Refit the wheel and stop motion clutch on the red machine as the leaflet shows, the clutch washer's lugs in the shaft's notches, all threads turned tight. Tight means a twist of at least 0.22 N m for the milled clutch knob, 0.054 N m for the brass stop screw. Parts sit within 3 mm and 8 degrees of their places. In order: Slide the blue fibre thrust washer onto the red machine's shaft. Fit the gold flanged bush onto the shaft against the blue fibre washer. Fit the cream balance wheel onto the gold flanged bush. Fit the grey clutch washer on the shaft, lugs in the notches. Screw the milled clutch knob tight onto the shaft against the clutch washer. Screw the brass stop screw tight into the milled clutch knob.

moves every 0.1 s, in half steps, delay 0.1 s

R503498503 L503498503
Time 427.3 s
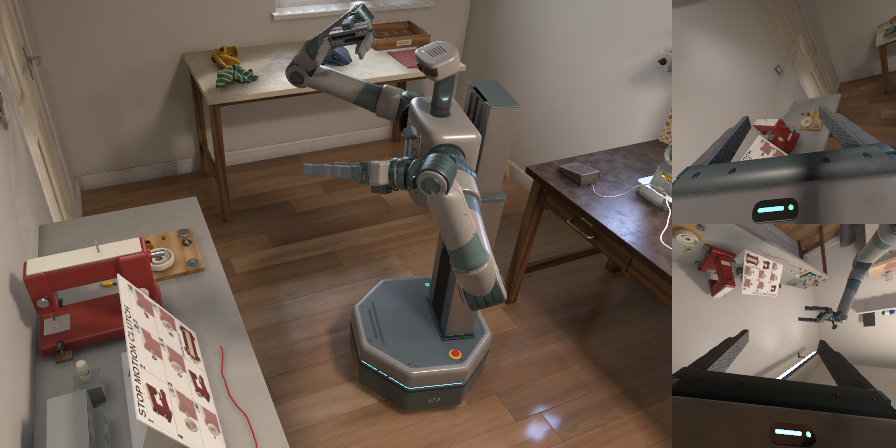C536 R508645652472519406590470468128e478691751 L496659520413522544549540577128e593720492

B501502504
B504508513
B508515526
B511523539
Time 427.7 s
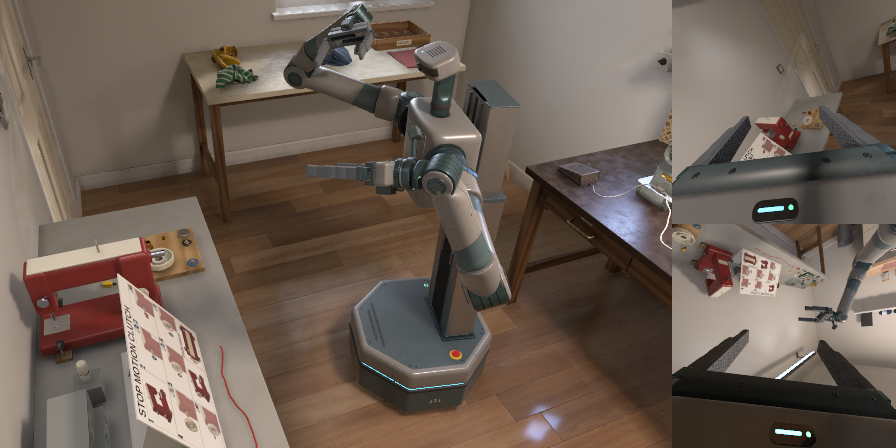C536 R507645649475519405591470470128e476691747 L500659516412522542547541578128e595720491

B514530551
B516536560
B518540568
R504498501 B519543573
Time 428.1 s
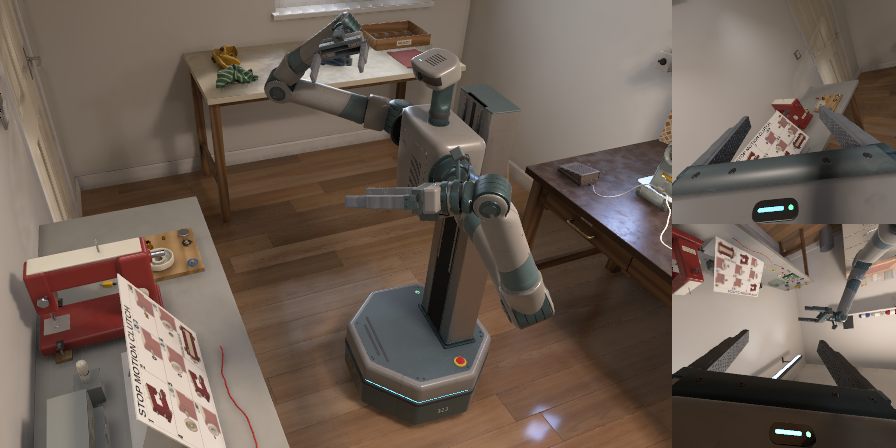C536 R506645619490519402594470485128e461691715 L519659487406522527534540585128e616720479

B520545576
B520545577
B519544575
B518541571
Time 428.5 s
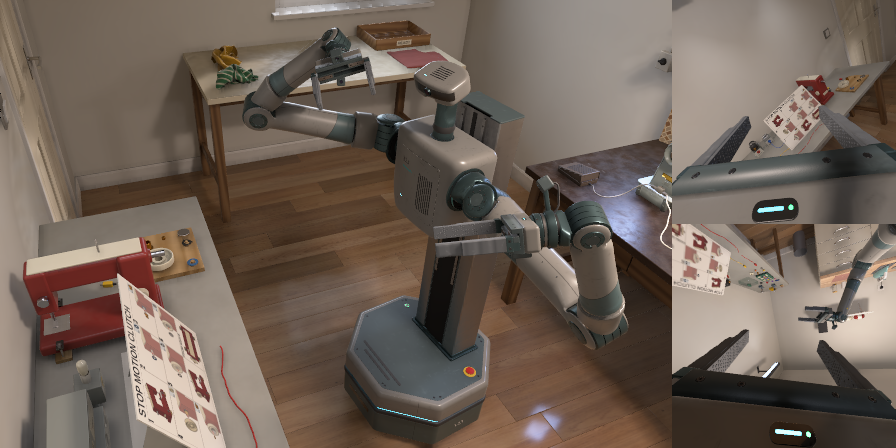C536 R513645577512519403595470506128e448691662 L556659451403522505514540591128e651720466

B517538564
B515532556
B512526545
B509518533
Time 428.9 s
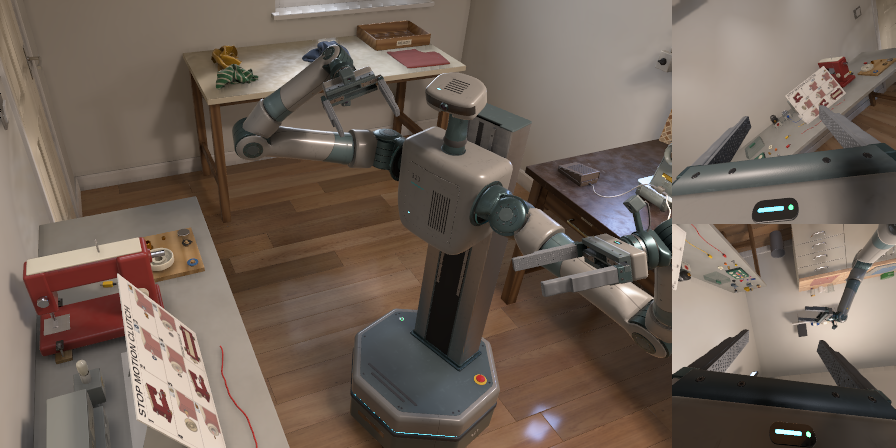C536 R526645546530519407593470523128e446691615 L591660430403521488497540592128e684720462

B506511519
hold
hold
hold
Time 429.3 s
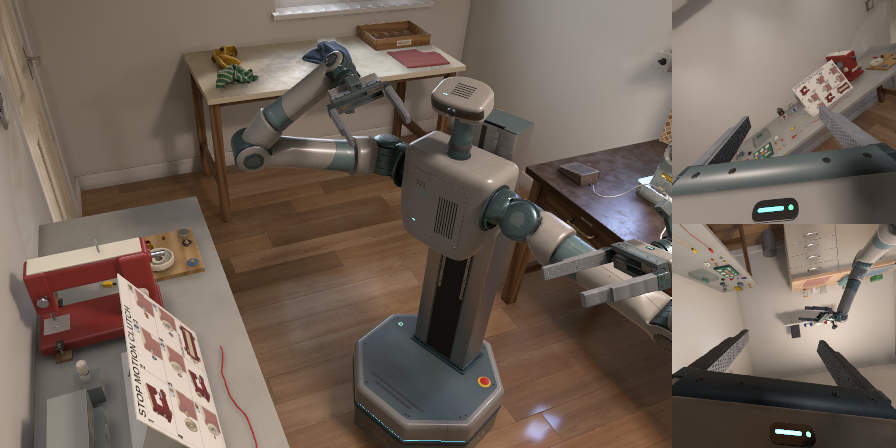C536 R530645538534519408591470528128e447691599 L601659426404522483493540591128e695720462

hold
hold
hold
hold
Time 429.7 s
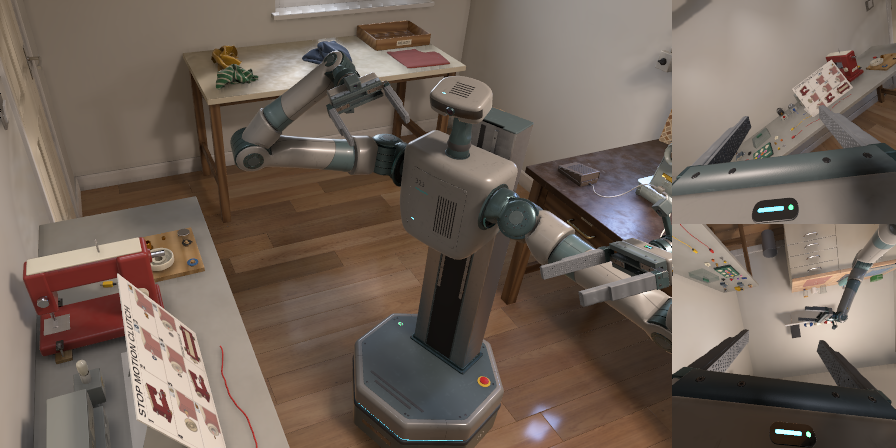C536 R530645538534519408591470528128e447691599 L601659426404522483493540591128e694720462

hold
hold
hold
hold
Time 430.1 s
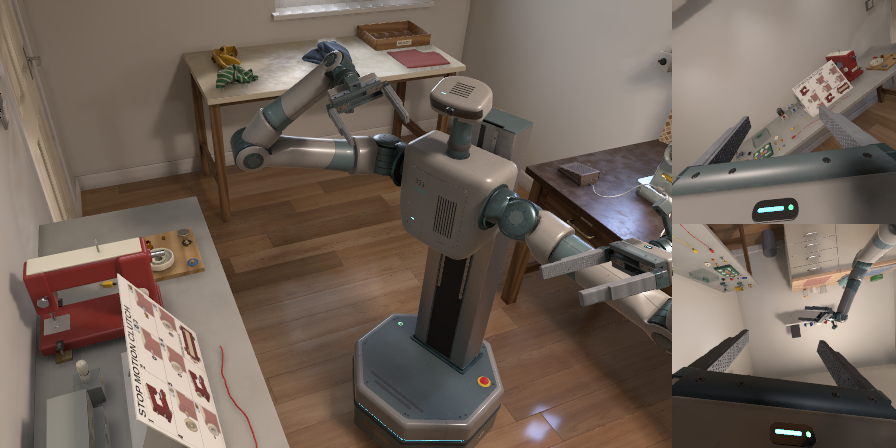C536 R530645539534519408591470528128e447691599 L600659426404522483493540591128e694720462

hold
R501500504
R506502506501496497500
R511506507503494497500e497506505
R518510509504490494500e495510510
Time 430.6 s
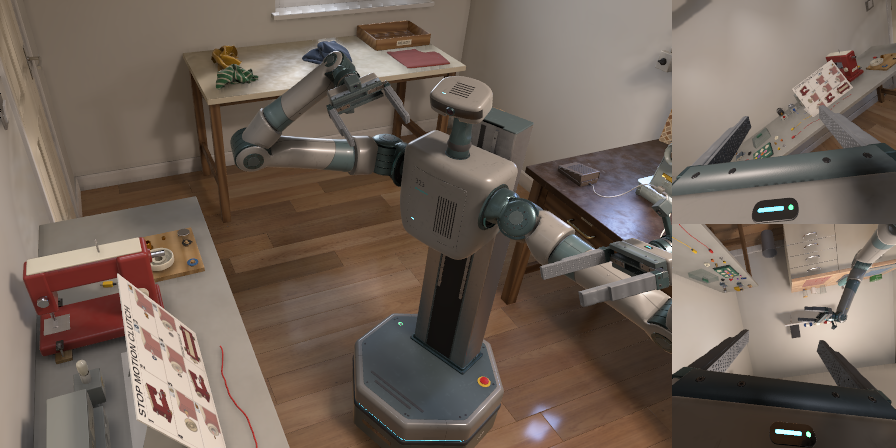C536 R531645539535519408591470529128e447691599 L600659426404522483493540591128e694720462

R524514509508486493500e493508517
R531518513510482491500e492512520
R536520516511480488500e490514522
R542522520513476483500e489518525
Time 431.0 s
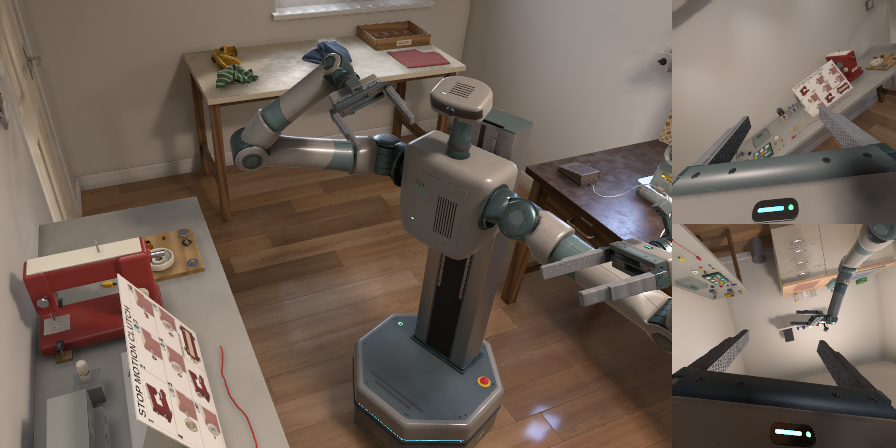C536 R535647540543522412587465534128e446692601 L600659426404522483493540591128e694720462

R546522525516474478500e486522530
R549520528519470473500e487524531
R550514532519470469500e486524536
R549508535522468464500e486524540
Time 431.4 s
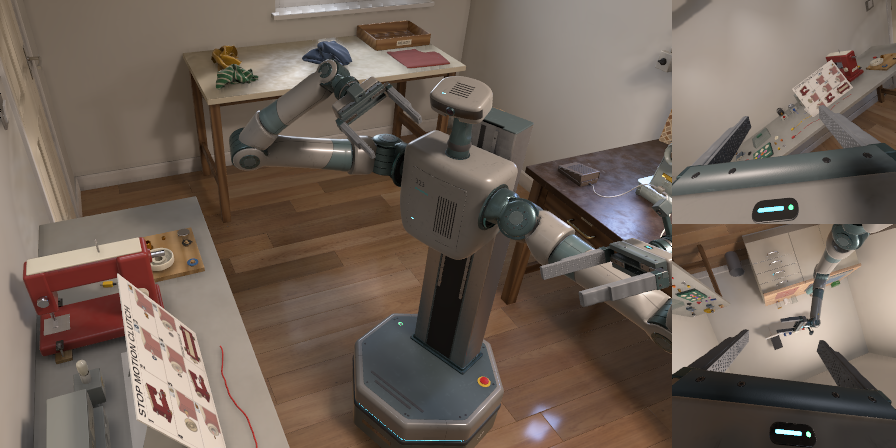C536 R542651543557523421577452542128e444695606 L600659426404522483493540591128e694720462

R546500538525468459500e486524542
R539490538527468452500e486528547
R531476536529470445500e486528549
R517462532528472436500e488530554
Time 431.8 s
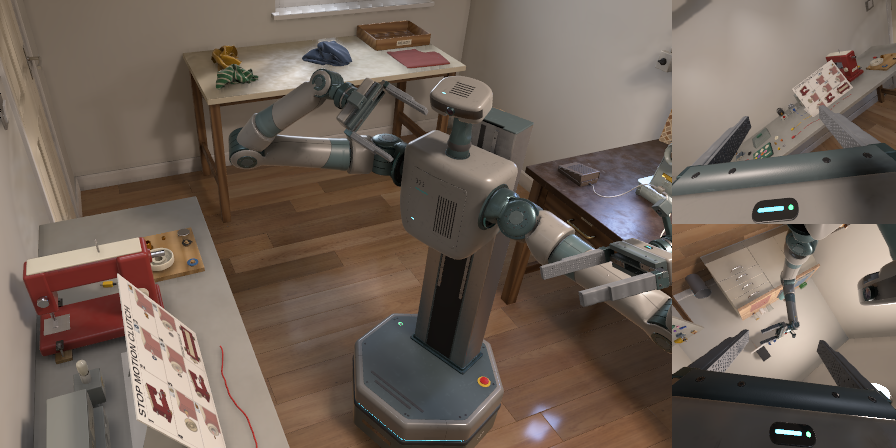C536 R549651548574517435555430546128e442698613 L600659426404522483493540591128e694720462

R502450527530476430500e489532556
R482438516532480423500e488536561
R460430500533484418500e492532559
R434422483533490412500e495528563
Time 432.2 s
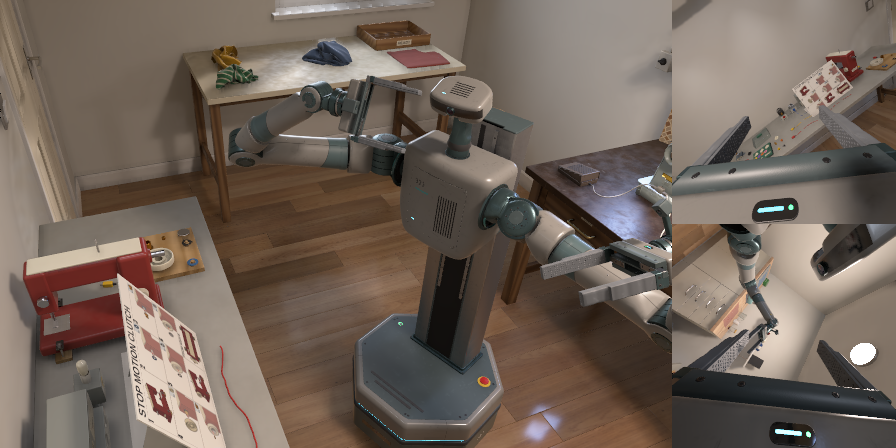C536 R550644551585495447518409537128e440702622 L600659426404522483493540591128e694720462

R405422465535498407500e494530567
R374428448536506402500e497530568
R344444432537514400500e499528570
R313466419539522397500
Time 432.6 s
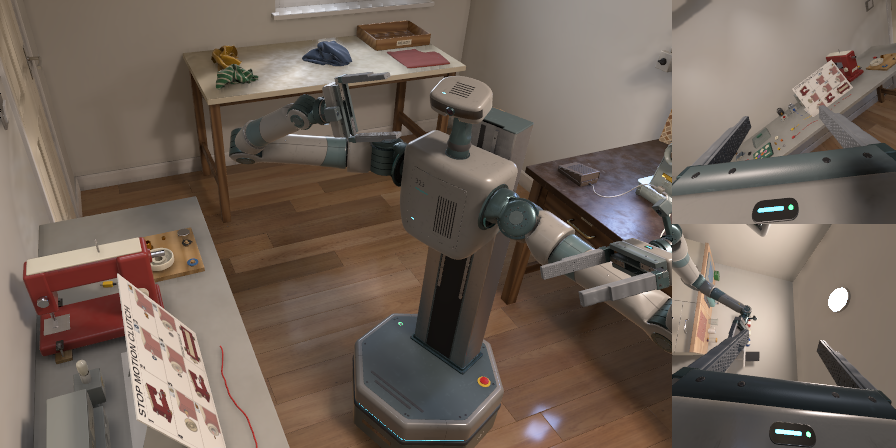C536 R535632546575463444469407519128e440706633 L600659426404522483493540591128e694720462

R285494411540528397500
R261528408540536397500e507526573
R241568413543542398500e507526573
R230608423546550401500e510524570
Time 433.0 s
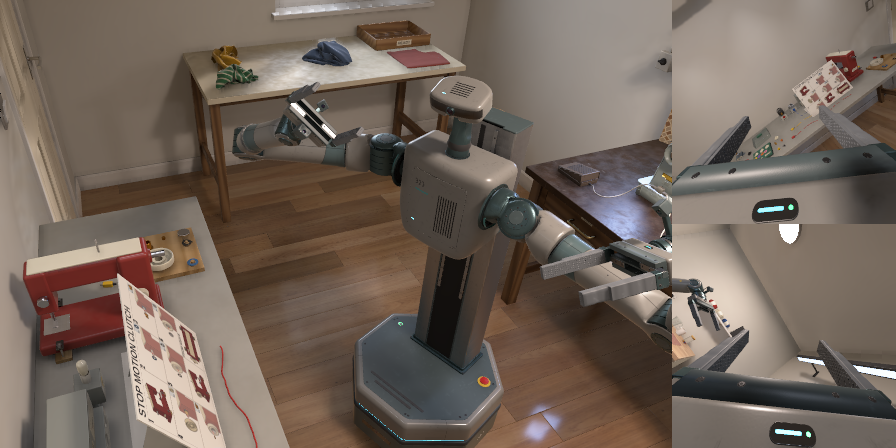C536 R501631532538444426425435510128e440710645 L600659426404522483493540591128e694720462

R225650441549556403500e511520574
R229686467550560406500e514516575
R240720495551562410500e517508572
R261740526553564416500e518508568
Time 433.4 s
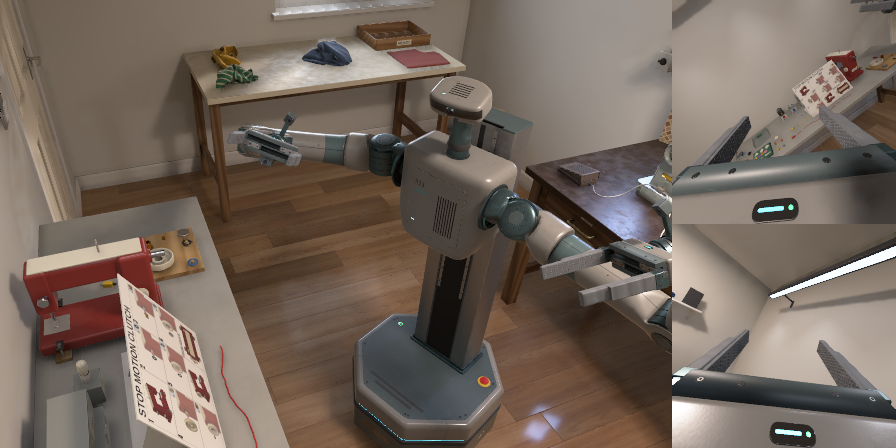C536 R458654523486459410406478525128e442715656 L600659426404522483493540591128e694720462

R287738556553564422500
R317722579550562427500
R349706599550558432500
R378694612549554436500
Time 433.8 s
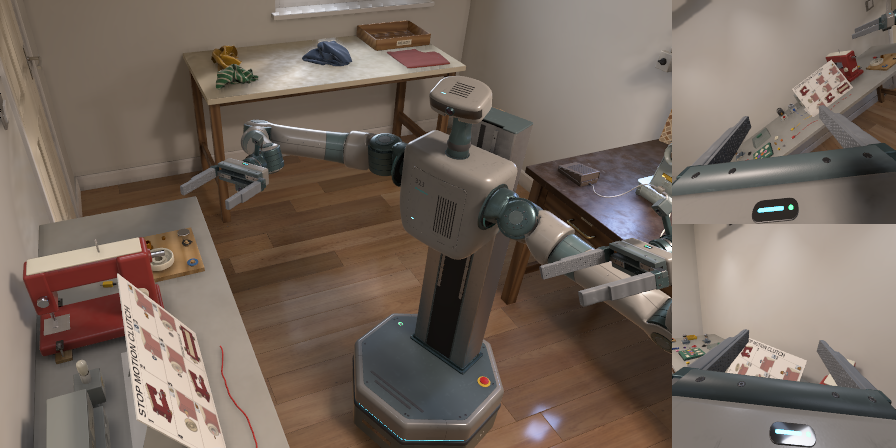C536 R424691531446497416416507554128e445716667 L600659426404522483493540591128e694720462

R407684622548550441500
R433674626547546443500
R455662630546542447500
R476646627546536452500
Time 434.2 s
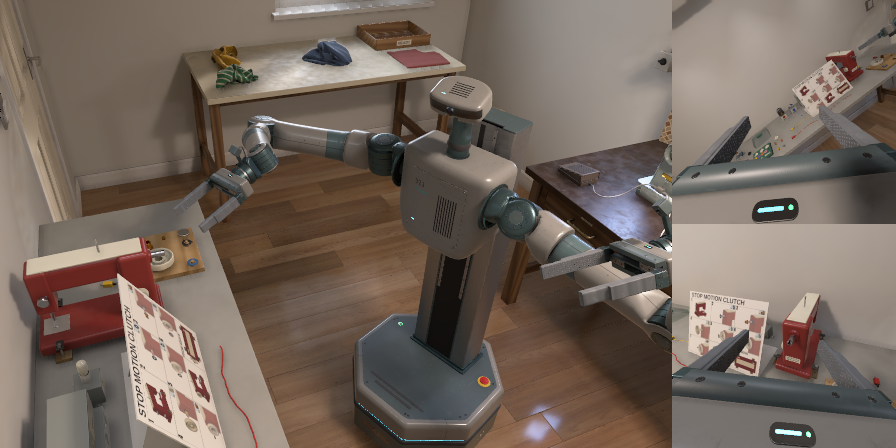C536 R409720550432537437438515577128e447716674 L600659426404522483493540591128e694720462

R492630624542532455500
R504612616540528460500
R512596610537524463500
R517580598532520469500
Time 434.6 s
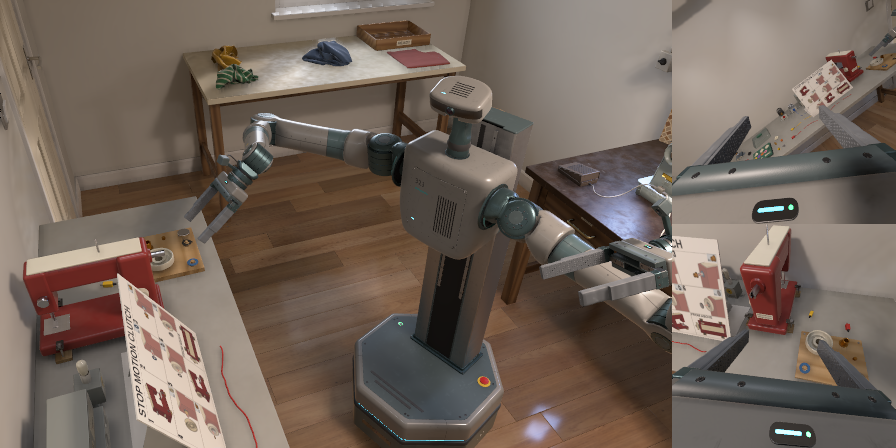C536 R408741569435565460455510589128e449716678 L600659426404522483493540591128e694720462

R521564586527518473500
R521550571522514476500
R518538557519512481500
R513526542514508485500
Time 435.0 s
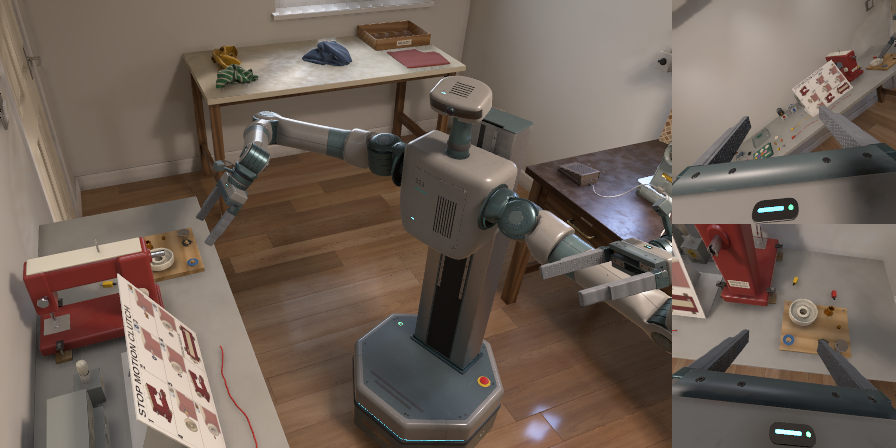C536 R411751582443579476465503594128e451715681 L600659426404522483493540591128e694720462

R509516527
R505508515
hold
hold
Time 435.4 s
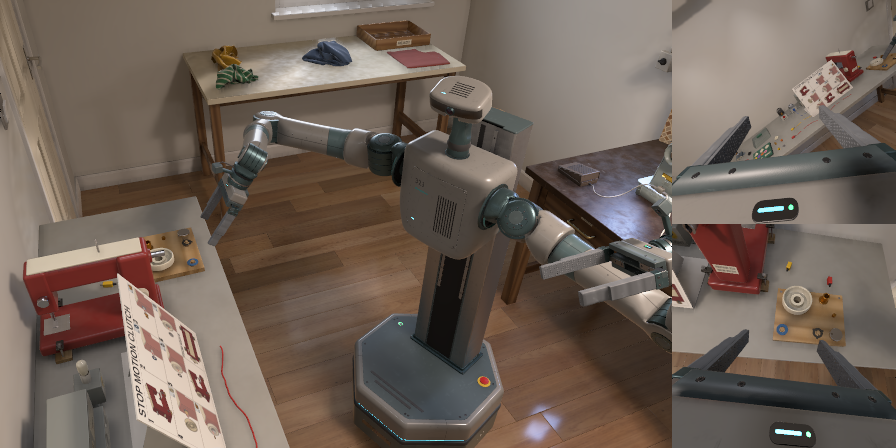C536 R412754586447583481467500595128e451715682 L600659426404522483493540591128e694720462

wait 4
R501496502
hold
hold
hold
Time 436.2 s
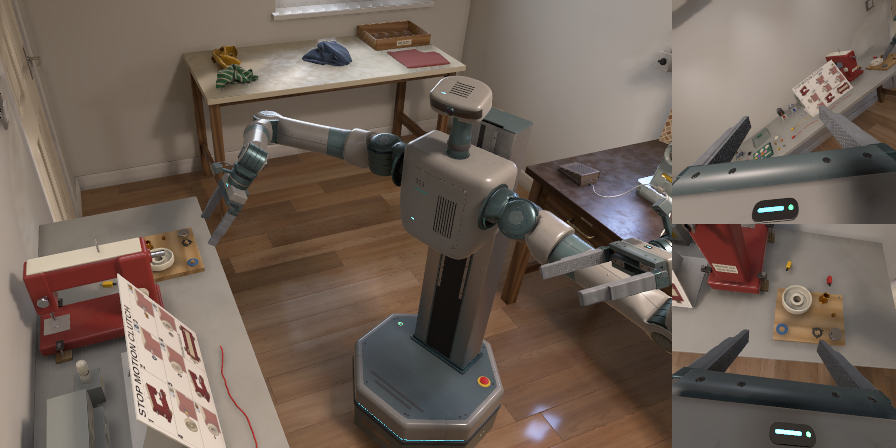C536 R412754586447583481467500595128e451715682 L600659426404522483493540591128e694720462

R501502502500500500460
R491516499500500500460
R479536492500500500460
R464560484500500500460
R453578479500500500470
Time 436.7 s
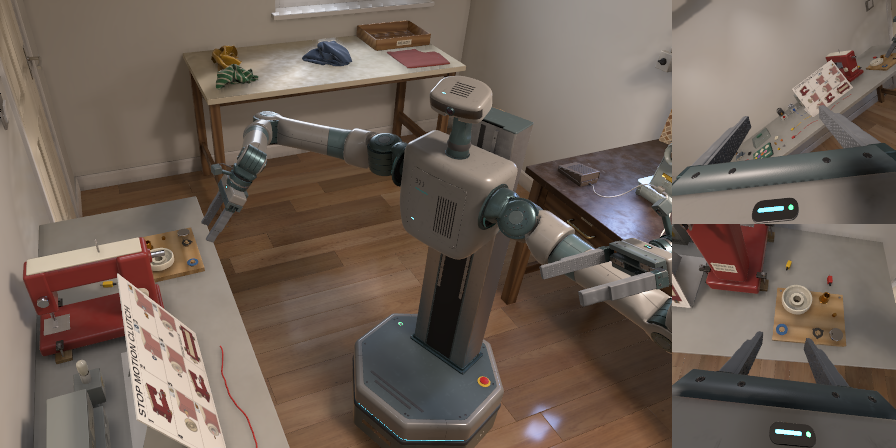C536 R411756586447583482467500595077e451716682 L600659426404522483493540591128e694720462

R450586480e492520482
R452582482e493524477
R459568484e493522479
R467558488e495520483
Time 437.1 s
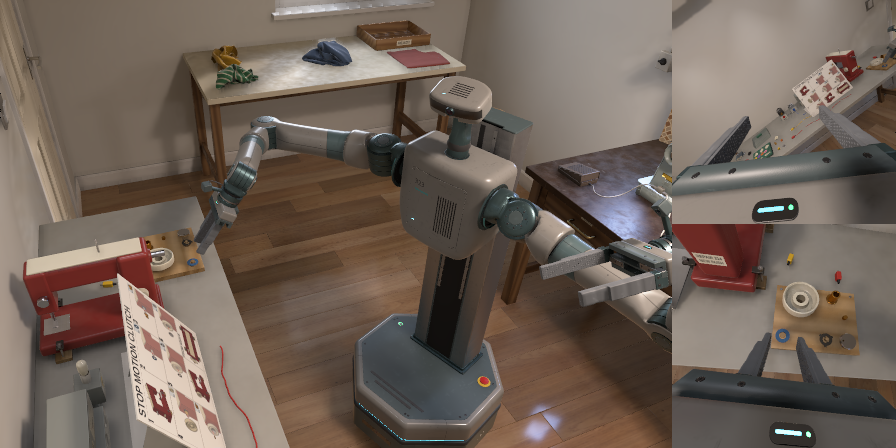C536 R403769582447583482468500595047e450720679 L600659426404522483493540591128e695720462

R472548490
R477538493
R484524495
hold
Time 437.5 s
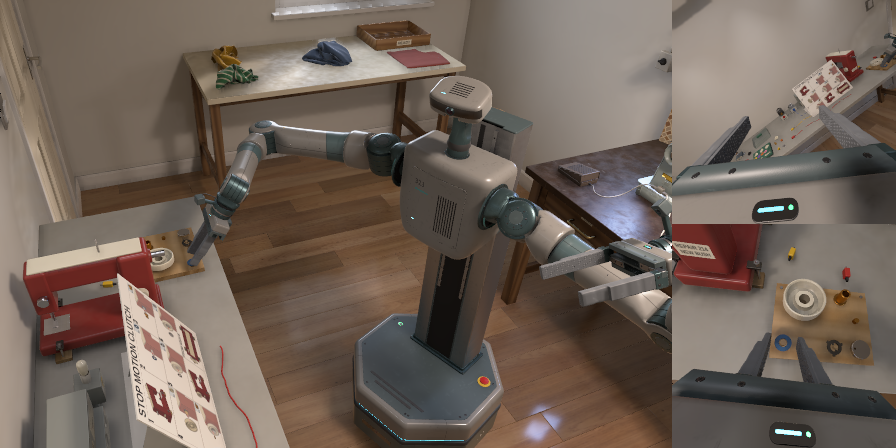C536 R398778580447583482467500595047e449723676 L600659426404522483493540591128e694720462

hold
hold
hold
R501500502500500500460
R501500502500500500460
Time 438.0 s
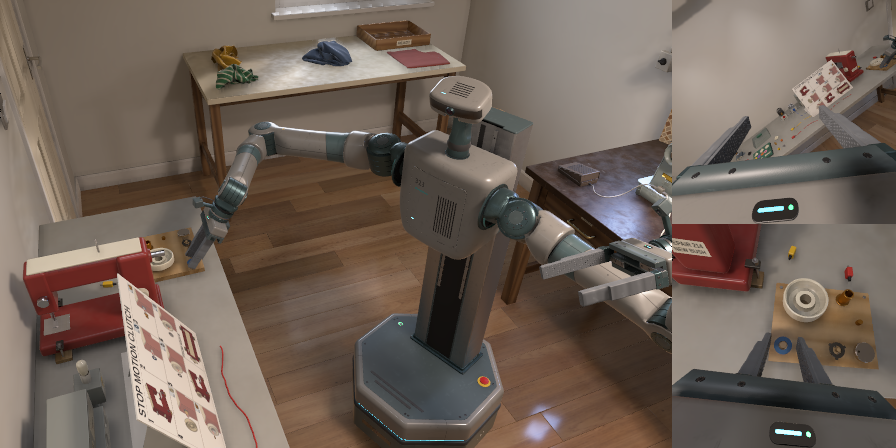C536 R397779580447583482467500595047e449723676 L600659426404522483493540591128e694720462

R501498502500500500460
R501498502500500500490
R501498502500500500490
R501498502500500500490
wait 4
R501478502
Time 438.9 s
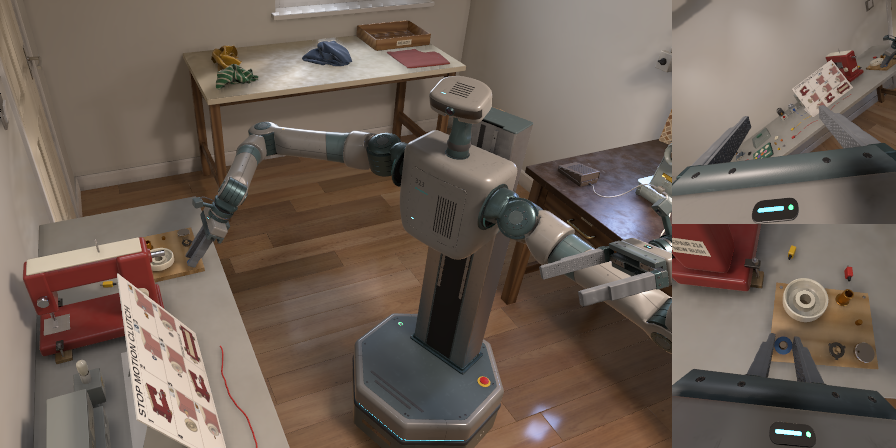C536 R397779580447583482467500595032e449723676 L600659426404522483493540591128e694720462

R500454500501498502500
R502428499501496504500
R503416495502494508500
R503420489505488515500
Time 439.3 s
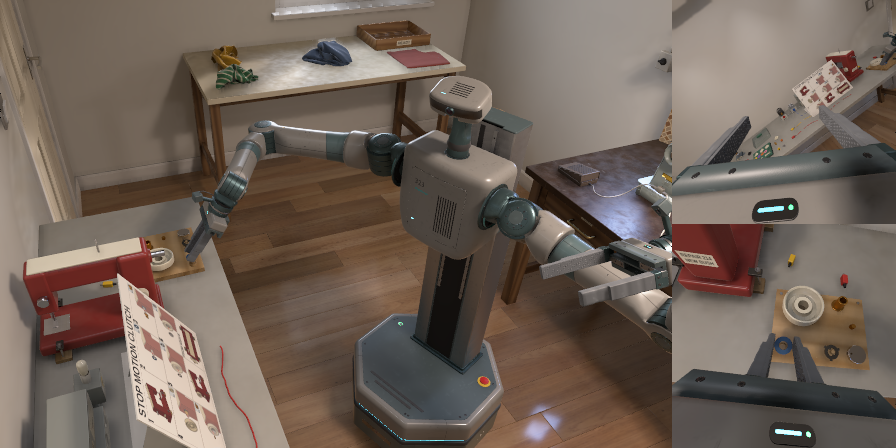C536 R397773580446582482466499594032e449722676 L600659426404522483493540591128e694720462

R505434482510482524500
R505450477513476534500
R507462475514474537500
R508468472515472539500
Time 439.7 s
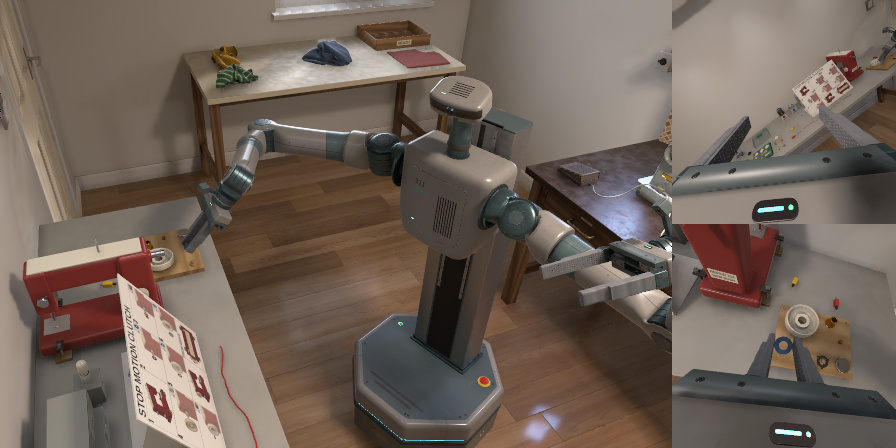C536 R398762577438576480458489590032e448720674 L600659426404522483493540591128e694720462

R507472470515470539500
R509472470515470539500e498500492
R509472470515470539500
R509472470515470539500
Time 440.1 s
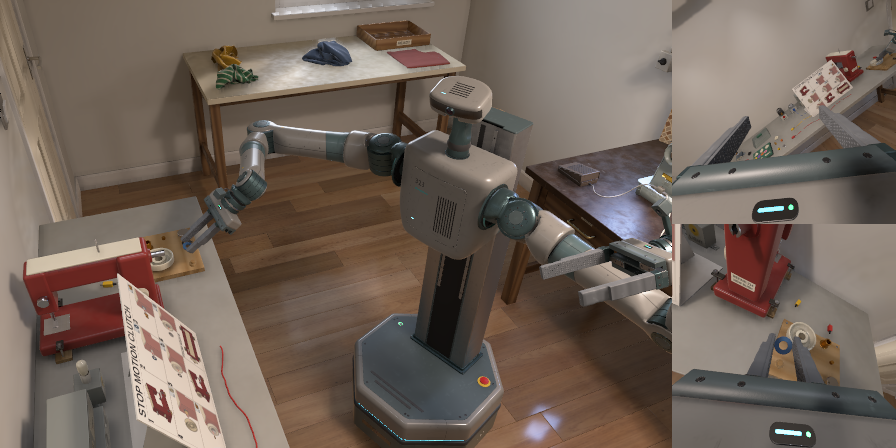C536 R399758572426563475448471581032e448721673 L600659426404522483493540591128e694720462

R511472467515470539500
R511472467515470541500
R511472469515470541500
R513472469515470539500
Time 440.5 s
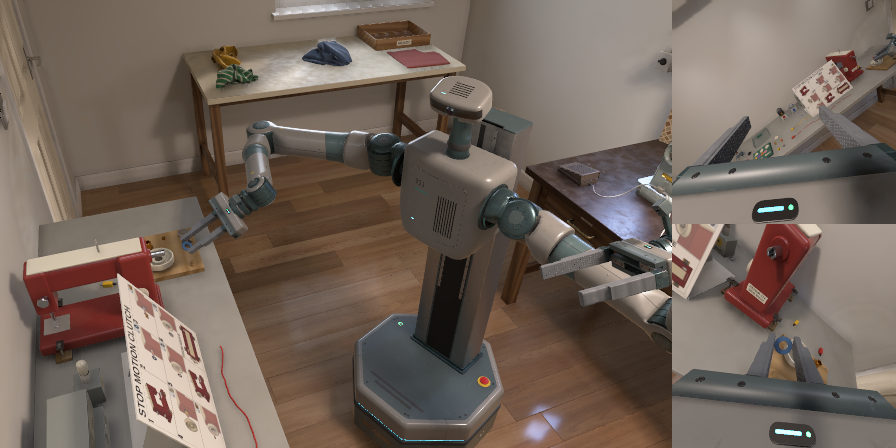C536 R400754566419549468444453568032e447721673 L600659426404522483493540591128e694720462

R513472469515470539500
R513472469515470539500
R513472469513470540500
R515472468515470539500
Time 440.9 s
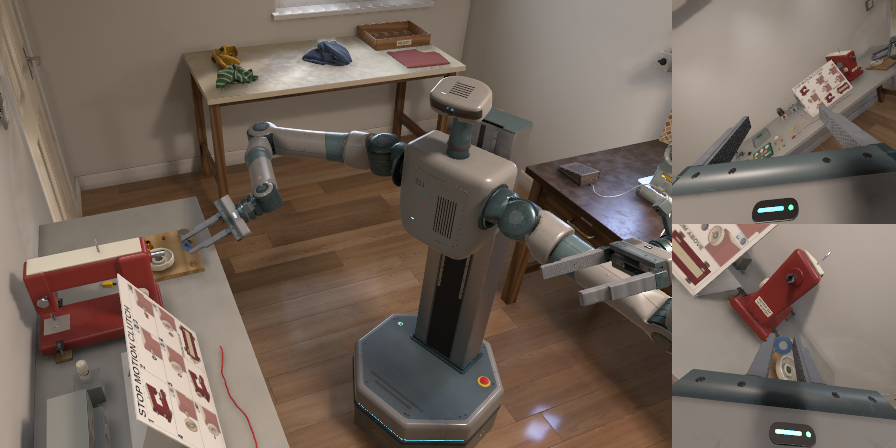C536 R402749561416534458446436554032e448723674 L600659426404522483493540591128e694720462

R515472468515470539500
R517472467515470541500
R517472467515470539500
R517474467515470539500
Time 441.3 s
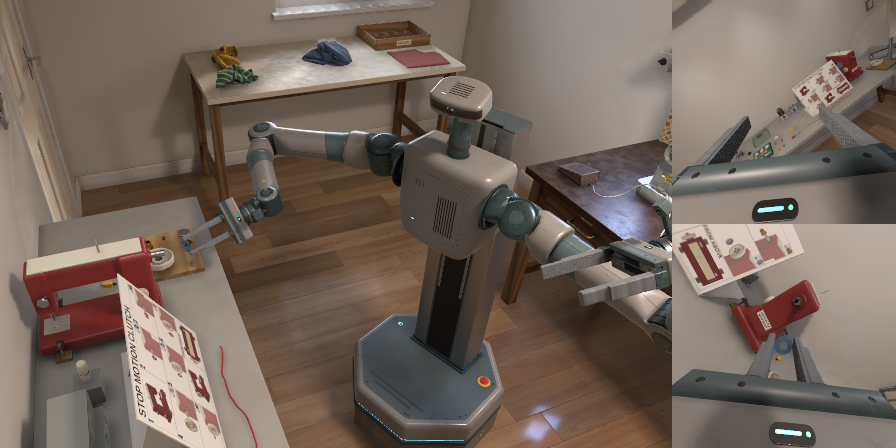C536 R404745556418520446454421540032e449724676 L600659426404522483493540591128e694720462

R517472467515470539500
R519474467515470539500e504494513
R519474469515470539500
R519474469515468539500
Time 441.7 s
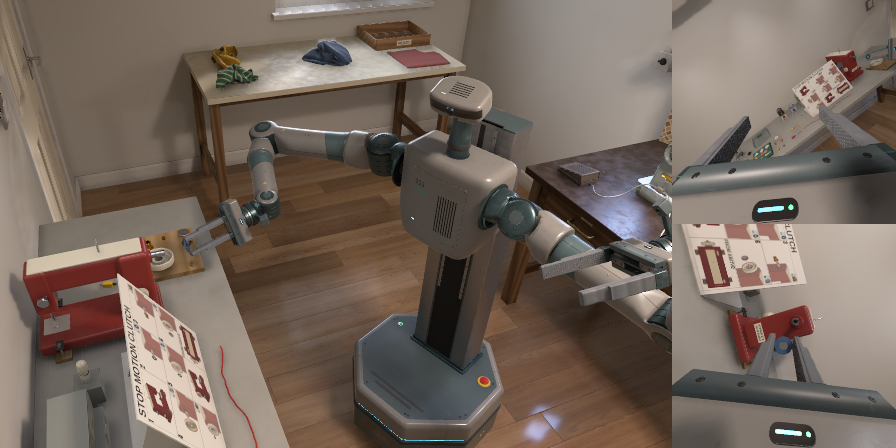C536 R406741550425509435467409526032e450724678 L600659426404522483493540591128e694720462

R519476469515470539500
R519476467515470539500
R512478467514472537500
R490480463510476532500
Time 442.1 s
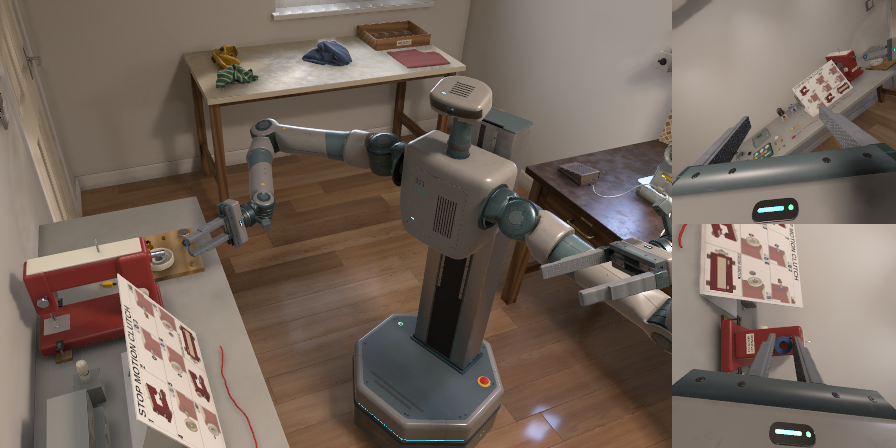C536 R409738544435500424485402514032e451723680 L600659426404522483493540591128e694720462

R465484463508482525500
R452490467505488515500
R452494475
R466498486
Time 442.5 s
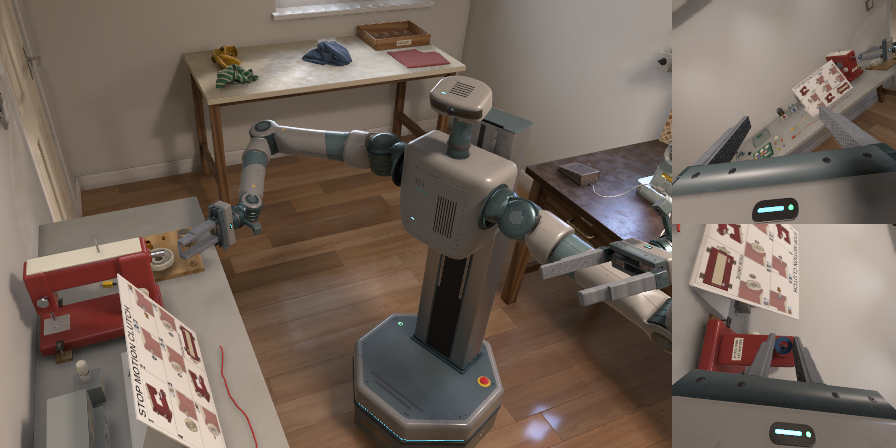C536 R404736538444495417496400508032e450723678 L600659426404522483493540591128e694720462

hold
hold
hold
hold
R491496499
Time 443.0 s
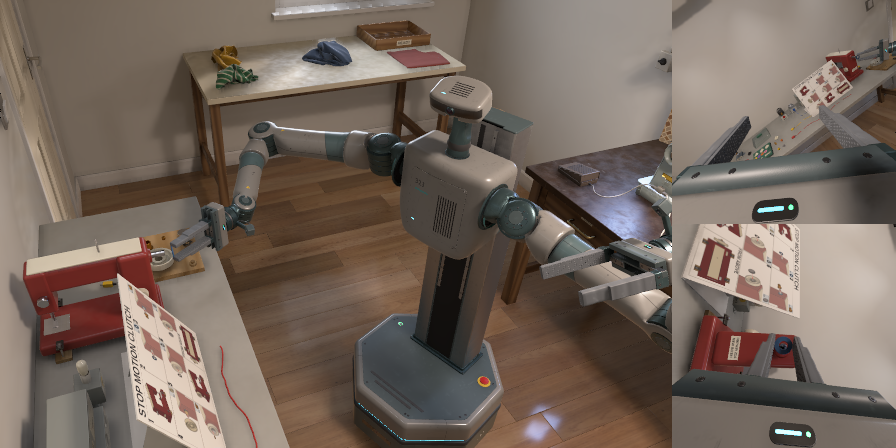C536 R401736537444495417497400508032e449724676 L600659426404522483493540591128e694720462

R484496495
R479496492
R477498493
R479498494e494494487
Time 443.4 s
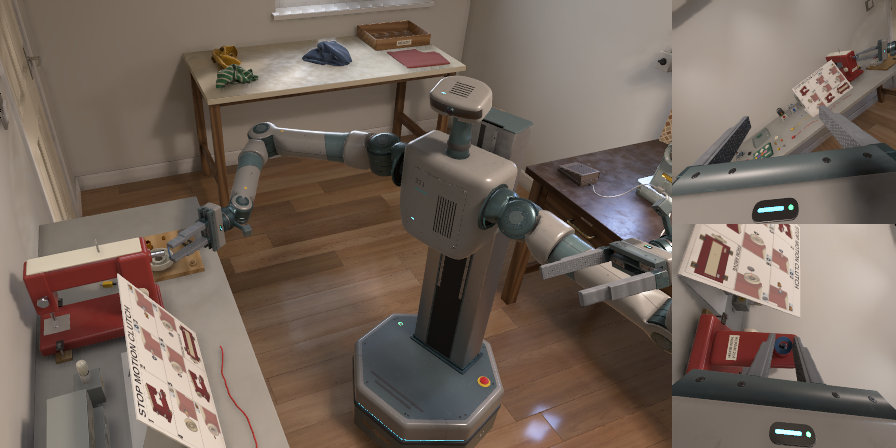C536 R399735536444495417497400508032e449724675 L600659426404522483493540591128e694720462

R482498495e494492487
R489496497e496498489
Re498500492
hold
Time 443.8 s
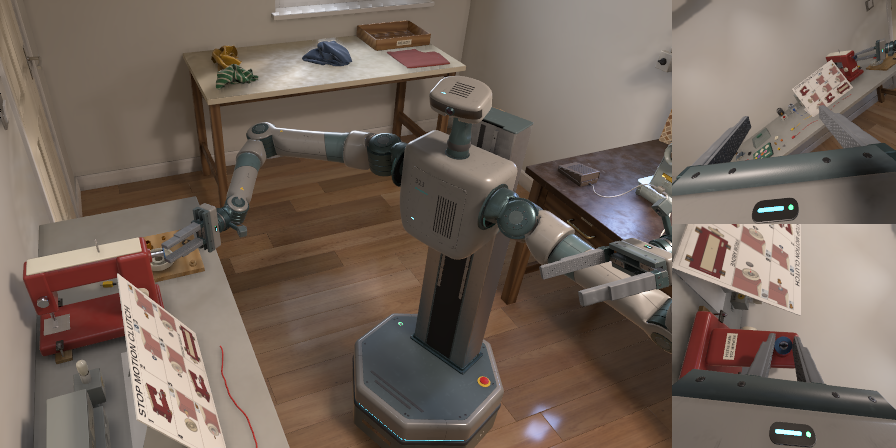C536 R396735535444495417497400508032e448723674 L600659426404522483493540591128e694720462

hold
hold
hold
R496498501486500494500
R491496499471500488500
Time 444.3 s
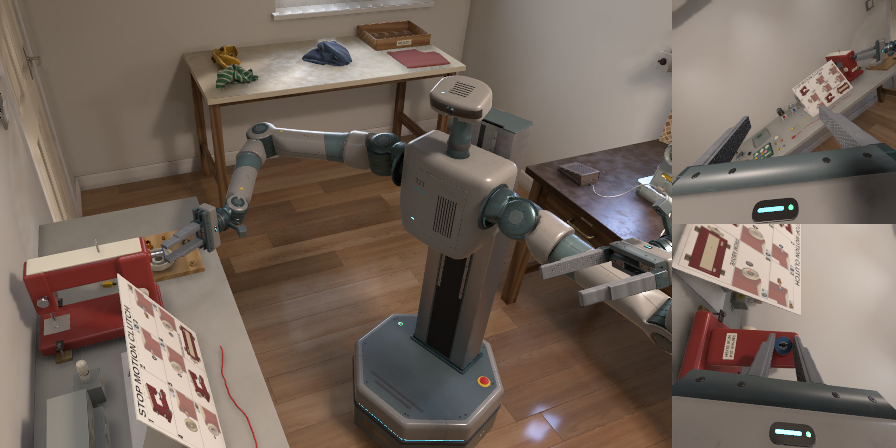C536 R396735535444495417497400508032e448723673 L600659426404522483493540591128e694720462

R489496497459500484500
R489496497454500481500
R487496500454500481500
R489496497452500482500
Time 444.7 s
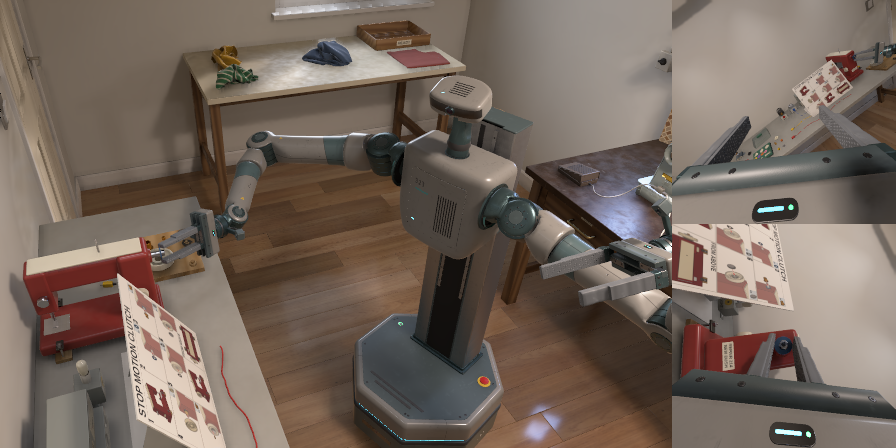C536 R394735534443483419488405528032e448730671 L600659426404522483493540591128e694720462

R487494500452500482500e500550466
R487496498452500482500
R484496497453500479500
R482496495456500480500
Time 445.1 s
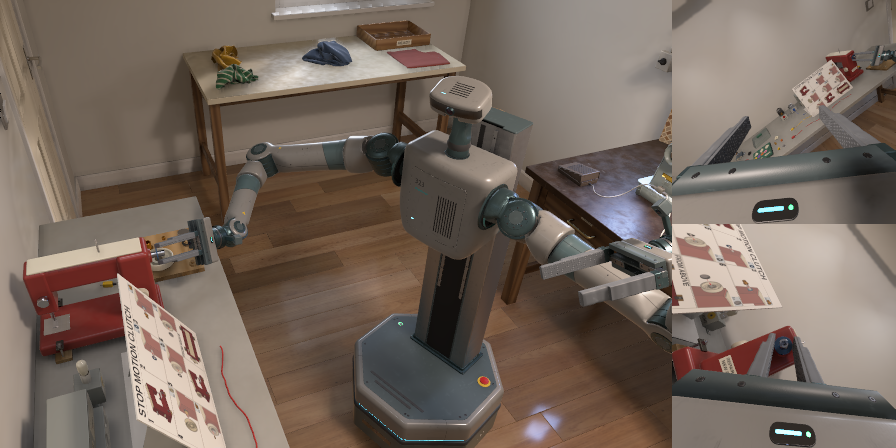C536 R391734534441469426480417552032e448738667 L600659426404522483493540591128e694720462

R485496499466500486500
R489498499
hold
hold
